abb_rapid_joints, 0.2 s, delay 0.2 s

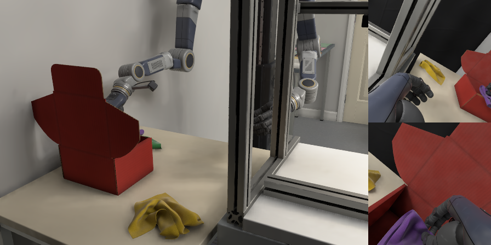R joints 2 24 0 63 13 -32 -16, 658 -189 128, 33 4 -94, 94 11 33, 0, tips 16 40 123, 21 55 125, 4 54 125, -13 50 122, -28 51 109. L joints -6 -31 19 95 102 -38 -30, 374 159 145, 40 -84 -38, -90 -43 0, 50, tips 15 -14 124, 21 -79 125, 4 -79 125, -13 -80 122, -28 -81 110. Torso joints 742. Base. Camera 1452 559 549, -81 -49 -34, -51 86 -3
T_ROB_R: MoveAbsJ [1.8,24.1,0.2,63.4,13.2,-32.2,-16.2], vmax, fine, tool0;
T_ROB_R: g_MoveTo 0.0;
T_ROB_R: Set_thumb [15.6,39.9,123.0];
T_ROB_R: Set_index [21.3,54.7,125.5];
T_ROB_R: Set_middle [3.9,53.8,124.5];
T_ROB_R: Set_ring [-12.6,49.5,121.6];
T_ROB_R: Set_little [-27.8,51.5,108.8];
T_ROB_L: MoveAbsJ [-6.3,-30.6,18.9,94.9,102.3,-37.8,-30.3], vmax, fine, tool0;
T_ROB_L: g_MoveTo 49.9;
T_ROB_L: Set_thumb [14.6,-14.0,124.1];
T_ROB_L: Set_index [21.4,-78.7,125.3];
T_ROB_L: Set_middle [3.6,-79.1,125.3];
T_ROB_L: Set_ring [-13.0,-79.6,121.7];
T_ROB_L: Set_little [-27.8,-81.3,109.6];
Set_torso [742.3];
Set_base [0.0,0.0,0.0];

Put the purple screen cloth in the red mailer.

T_ROB_R: MoveAbsJ [2.3,26.7,-0.6,55.7,16.5,-25.7,-18.8], vmax, fine, tool0;
T_ROB_R: Set_thumb [15.6,45.5,121.3];
T_ROB_R: Set_index [20.7,48.7,123.4];
T_ROB_R: Set_middle [4.0,53.2,124.3];
T_ROB_R: Set_ring [-12.6,50.2,121.5];
T_ROB_R: Set_little [-27.7,51.4,108.8];
T_ROB_L: g_MoveTo 50.1;
T_ROB_L: Set_thumb [14.7,-14.4,124.1];
T_ROB_L: Set_index [21.4,-78.2,125.3];
T_ROB_L: Set_middle [3.7,-79.0,125.3];
T_ROB_L: Set_ring [-13.0,-79.1,121.8];
T_ROB_L: Set_little [-27.7,-81.2,109.6];
Set_base [-0.2,0.0,0.0];
